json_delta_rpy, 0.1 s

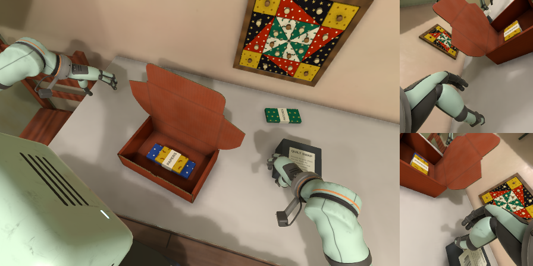R 486 -290 117, 22 0 -97, 76 63 18, 27, tips 12 20 105, 18 59 105, 3 59 105. L 541 284 118, 22 -4 -97, -63 76 -18, 66, tips 13 0 105, 18 -78 106, 3 -78 105. Base. Camera 189 -165 659, 52 16 -84, 39 -92 6

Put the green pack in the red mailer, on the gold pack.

{"right": {"position": {"x": 15.7, "y": -3.5, "z": -0.5}, "rotation": {"roll": -0.4, "pitch": 0.3, "yaw": -1.0}, "grip": 0.43, "thumb": {"thumb_x": 0.0, "thumb_y": -5.0, "thumb_z": 0.0}, "index": {"index_x": 0.0, "index_y": 5.3, "index_z": 0.1}, "middle": {"middle_x": 0.0, "middle_y": 5.0, "middle_z": 0.0}}, "left": {"grip": 0.82}}
